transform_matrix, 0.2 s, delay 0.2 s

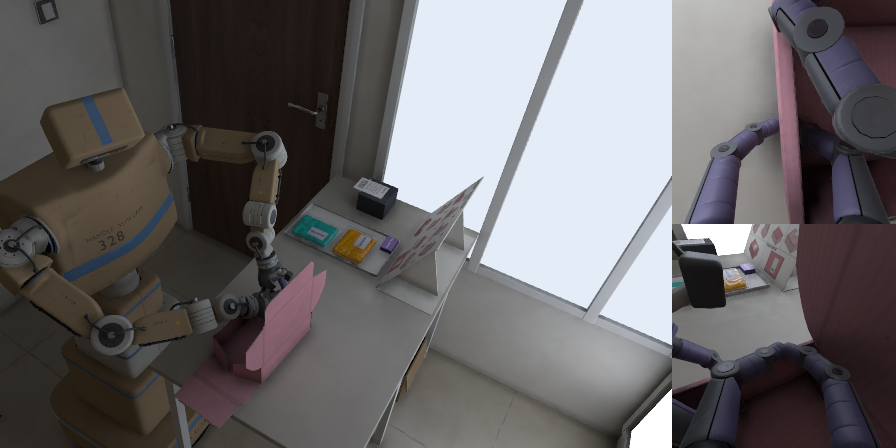R 554 144 90, 47 78 -40, 86 -52 0, 0, tips 0 -5 144, 0 4 145. L 490 158 20, 37 -12 -92, -11 -99 8, 7, tips 0 12 145, 0 -11 146. Base. Camera 1019 -741 1297, -29 69 -66, 88 47 10
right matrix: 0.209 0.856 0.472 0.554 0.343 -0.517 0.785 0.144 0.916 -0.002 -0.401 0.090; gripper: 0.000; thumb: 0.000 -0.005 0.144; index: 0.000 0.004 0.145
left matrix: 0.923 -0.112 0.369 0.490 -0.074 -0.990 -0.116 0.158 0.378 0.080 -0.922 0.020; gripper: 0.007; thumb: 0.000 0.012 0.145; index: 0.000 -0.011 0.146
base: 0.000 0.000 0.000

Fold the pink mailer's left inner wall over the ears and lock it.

right matrix: 0.212 0.856 0.471 0.554 0.345 -0.517 0.784 0.143 0.914 -0.004 -0.405 0.073; thumb: 0.000 0.022 0.125; index: 0.000 -0.035 0.113
left matrix: 0.923 -0.112 0.368 0.489 -0.074 -0.991 -0.116 0.158 0.378 0.079 -0.922 0.019; gripper: 0.004; thumb: 0.000 0.010 0.144; index: 0.000 -0.010 0.146
